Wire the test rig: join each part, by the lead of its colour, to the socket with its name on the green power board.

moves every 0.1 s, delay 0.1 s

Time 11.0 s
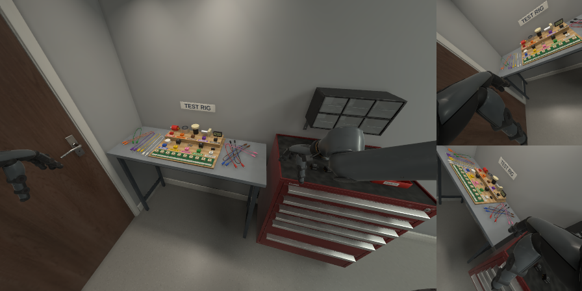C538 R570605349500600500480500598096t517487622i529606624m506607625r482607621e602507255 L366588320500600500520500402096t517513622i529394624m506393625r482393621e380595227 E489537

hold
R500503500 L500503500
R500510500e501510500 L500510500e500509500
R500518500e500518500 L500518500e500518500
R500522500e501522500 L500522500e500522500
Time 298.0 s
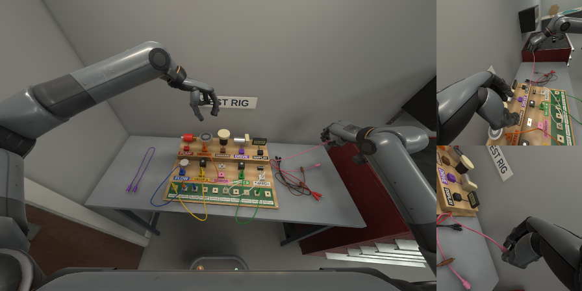C550 R612609352521590538451476584007t517534624i525558624m506557625r486542556e614597230 L489580354520594472419500441037t517480623i526427624m506427625r487460566e396549292 E500549

R482449505510487491500
R482450506510487492500
R483449506510487492500
R483450506510487492500
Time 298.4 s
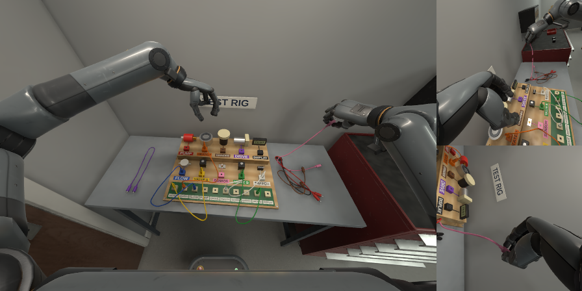C550 R604587355524580555432473568007t517534624i525558624m506557625r486542556e618591232 L489580354520594472419500441037t517480623i526427624m506427625r487460566e396549292 E500549

R483449506510488492500
R484448505510489492500
R484449504510489493500
R485449504510489494500
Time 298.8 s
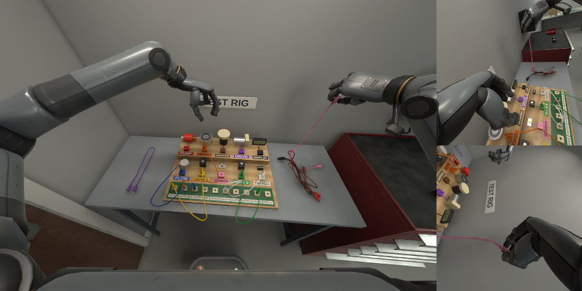C550 R597564358522567571418474551007t517534624i525558624m506557625r486542556e621584238 L489580354520594472419500441037t517480623i526427624m506427625r487460566e396549292 E500549

R487448504510489495500
R489448504509490496500
R490448503509491496500
R491447501509491497500
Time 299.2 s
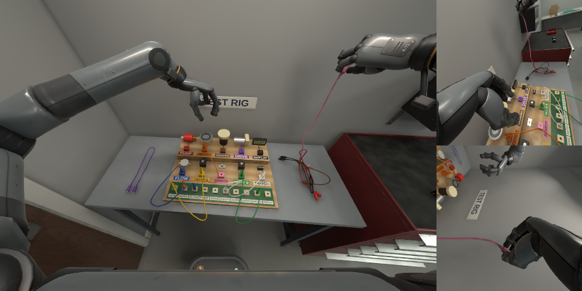C550 R591541360515555582409474533007t516534624i525558624m506557625r486542556e623576247 L489580354520594472419500441037t517480623i526427624m506427625r487460566e396549292 E500549

R493447500508491498500
R494447498507491498500
R494448497507491498500
R494451496506492499500
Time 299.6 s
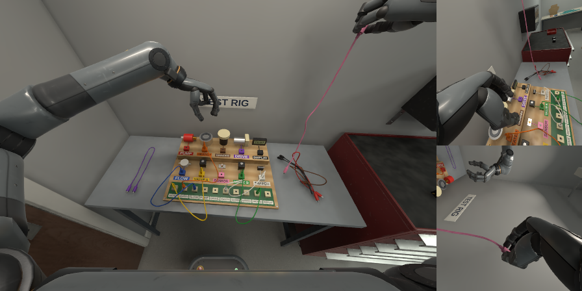C550 R588517360505545589405475518007t516534624i525558624m506557625r486542556e624566256 L489580354520594472419500441037t517480623i526427624m506427625r487460566e396549292 E500549

R495457495505493499500
R496465495505494499500
R496472495504495500500
R497481496503496500500
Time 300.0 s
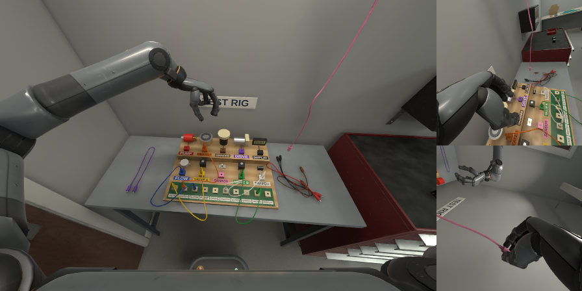C550 R585500358496538592403476506007t516534624i525558624m506557625r486542556e623556262 L489580354520594472419500441037t517480623i526427624m506427625r487460566e396549292 E500549

R497487497
R498494499501499500500
hold
hold
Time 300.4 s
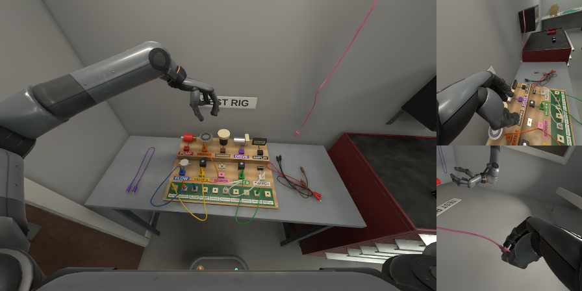C550 R584495357493536593403476502007t516534624i525558624m506557625r486542556e622553264 L489580354520594472419500441037t517480623i526427624m506427625r487460566e396549292 E500549

hold
hold
hold
hold
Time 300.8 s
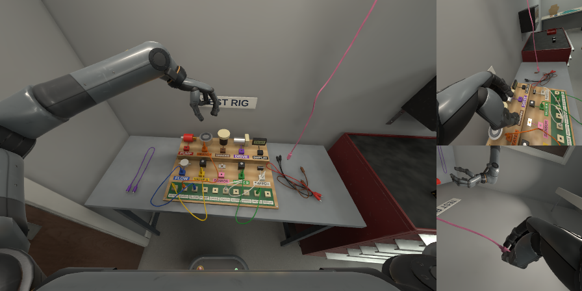C550 R584495357493536593403476502007t516534624i525558624m506557625r486542556e622553264 L489580354520594472419500441037t517480623i526427624m506427625r487460566e396549292 E500549

hold
hold
R500497498
R499494497501499500500
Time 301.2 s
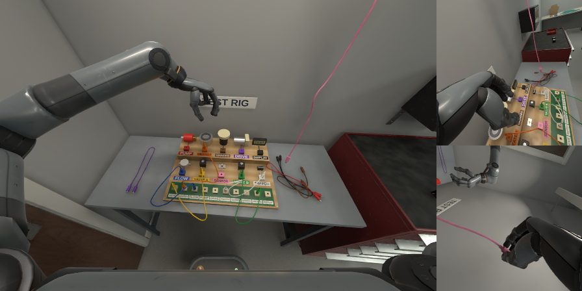C550 R584495357493536593403476502007t516534624i525558624m506557625r486542556e622553264 L489580354520594472419500441037t517480623i526427624m506427625r487460566e396549292 E500549

R498491496501498501500
R497489495502497501500
R496487493502497500500
R494485492502497500500e499492502
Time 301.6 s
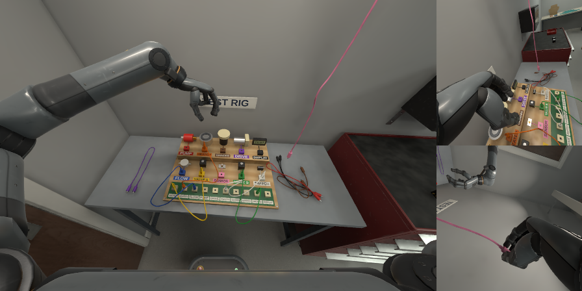C550 R583491356491534594403475499007t516534624i525558624m506557625r486542556e621552265 L489580354520594472419500441037t517480623i526427624m506427625r487460566e396549292 E500549

R490484491503496501500e499493502
R487482490503495501500e498492504
R484482490502495500500
R481482491503494499500
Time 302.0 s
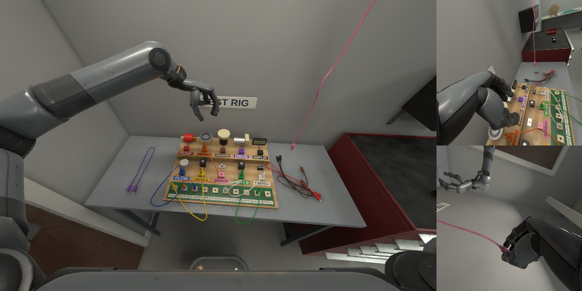C550 R578483351484530594404475492007t516534624i525558624m506557625r486542556e621549267 L489580354520594472419500441037t517480623i526427624m506427625r487460566e396549292 E500549

R477482490503493499500
R474481490503493499500
R471480489503493499500
R468479489503492499500
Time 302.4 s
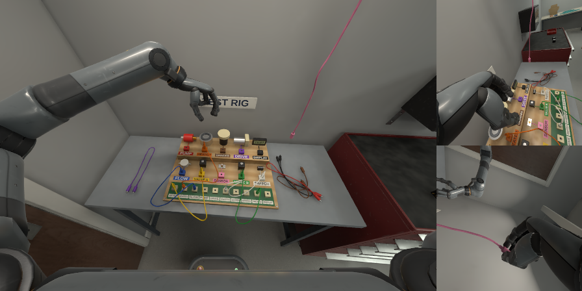C550 R568475347475526593405477481007t516534624i525558624m506557625r486542556e618544271 L489580354520594472419500441037t517480623i526427624m506427625r487460566e396549292 E500549

R465479488502491498500
R462479488502491497500
R459481490502491497500e485481516
R457483491502491496500
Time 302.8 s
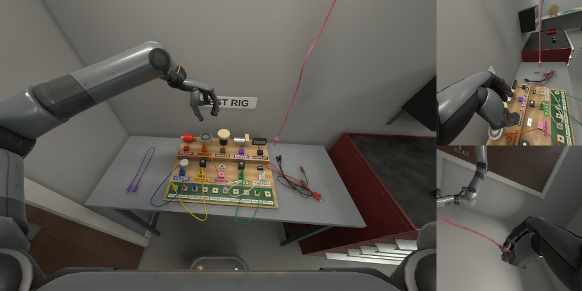C550 R554467342466525591407481470007t516534624i525558624m506557625r486542556e613537278 L489580354520594472419500441037t517480623i526427624m506427625r487460566e396549292 E500549

R456486491502491496500
R457488492501492496500
R459490494500493495500
R461492495500493495500
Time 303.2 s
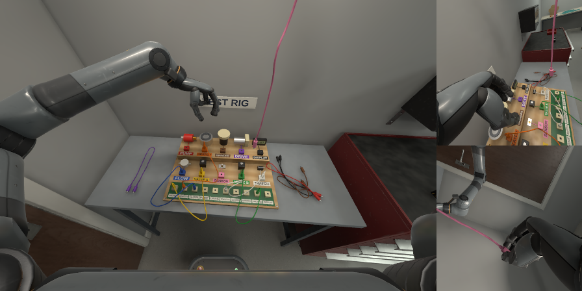C550 R532460338455526585411488457007t516534624i525558624m506557625r486542556e604529286 L489580354520594472419500441037t517480623i526427624m506427625r487460566e396549292 E500549

R465494495501494496500
R468494496501494496500e481485509
R472494496500495496500e483485506
R474495496500495497500
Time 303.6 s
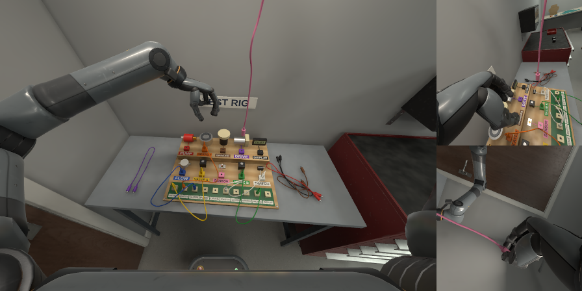C550 R517457336449530581414495449007t516534624i525558624m506557625r486542556e595522291 L489580354520594472419500441037t517480623i526427624m506427625r487460566e396549292 E500549

R477496497500496497500
R480496498500496497500
R484497498500497498500i499492497m500493497
R487498498500498498500
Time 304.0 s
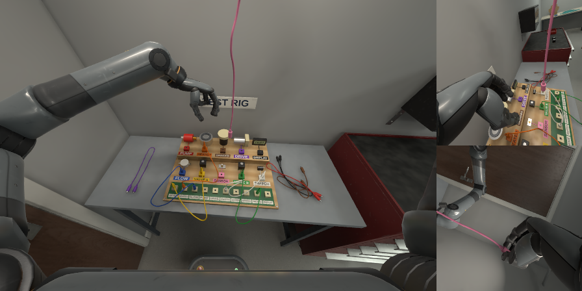C550 R507456335446532578418498443007t516534624i525558624m506557625r486542556e588517294 L489580354520594472419500441037t517480623i526427624m506427625r487460566e396549292 E500549

R491498498500498498500
R494498498
hold
R499499500
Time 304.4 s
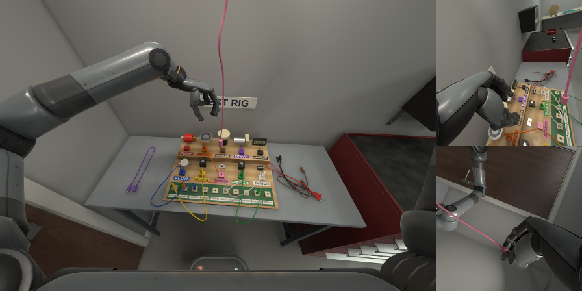C550 R503455334445534576419500442007t516534624i524558624m506557625r486542556e584515295 L489580354520594472419500441037t517480623i526427624m506427625r487460566e396549292 E500549

hold
hold
hold
R500500499
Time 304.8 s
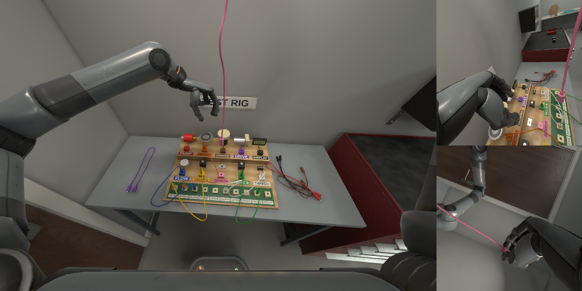C550 R503455334445534577419500442007t516534624i524558624m506557625r486542556e583515295 L489580354520594472419500441037t517480623i526427624m506427625r487460566e396549292 E500549

hold
hold
L505501490
L512503475
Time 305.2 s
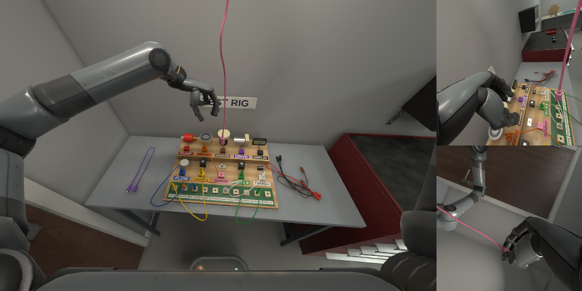C550 R503455334445534577419500442007t516534624i524558624m506557625r486542556e584515295 L489580353520594472419500441037t517480623i526427624m506427625r487460566e396549292 E500549

L517505465
L518505463499500499500e493497493
L513503472e495496495
L506501488500500500500
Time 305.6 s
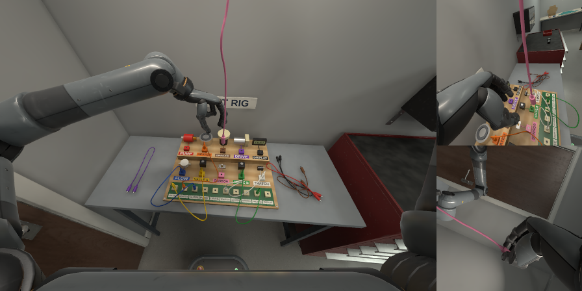C550 R503455334445534576419500442007t516534624i524558624m506557625r486542556e584515295 L497583339521594472419500441037t517480623i526427624m506427625r487460566e393549289 E500549

hold
hold
hold
hold
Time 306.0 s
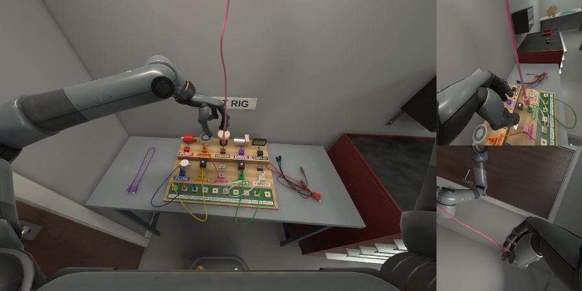C550 R503456334445534577419500442007t516534624i524558624m506557625r486542556e584515295 L497584338520594472419500441037t517480623i526427624m506427625r487460566e392549288 E500549

hold
L500499499
hold
hold
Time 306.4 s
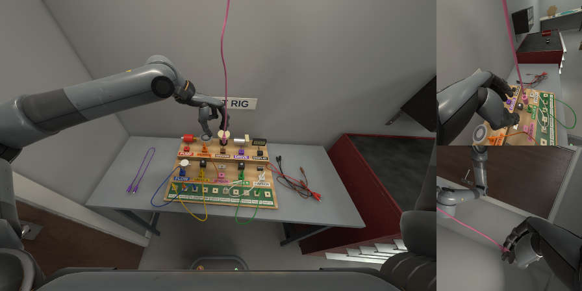C550 R503456334445534577419500442007t516534624i524558624m506557625r486542556e584515295 L497583338520594472419500441037t517480623i526427624m506427625r487460566e392549289 E500549

hold
hold
hold
hold
